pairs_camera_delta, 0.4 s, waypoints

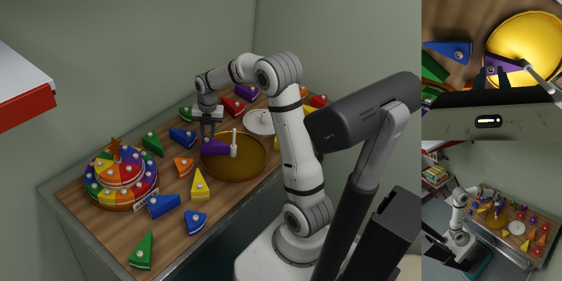R -11 -28 1401, 0 74 67, 99 7 -7, 26. Base. Camera 1941, 0 -73 -68

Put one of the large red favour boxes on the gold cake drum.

position x=+56 y=-57 z=+56 rotation rx=-5.0 ry=+19.0 rz=+19.9 grip=+9 | base forward=+0 left=+0 turn_left=+0.0
